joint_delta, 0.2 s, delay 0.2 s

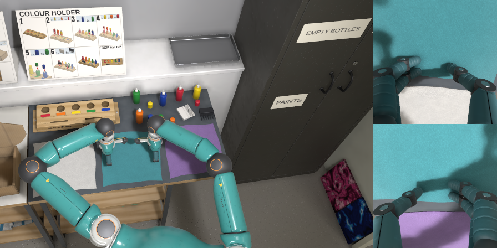R joints 147 15 -101 56 122 -80 44, 532 150 17, 0 1 -100, 93 38 0, 45, tips 0 -31 145, 12 31 146, -12 32 146. L joints 133 99 -92 115 -75 87 -114, 469 333 17, 0 0 -100, -93 -37 0, 45, tips 0 30 145, 12 -32 146, -12 -32 146. Torso joints 271. Base. Camera -301 22 1526, 56 1 -83, 17 -98 11

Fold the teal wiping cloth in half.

R498498500497501499498501t500499500i500500501m500499501 L497498498496505498496501t500501500i500501501m500500501
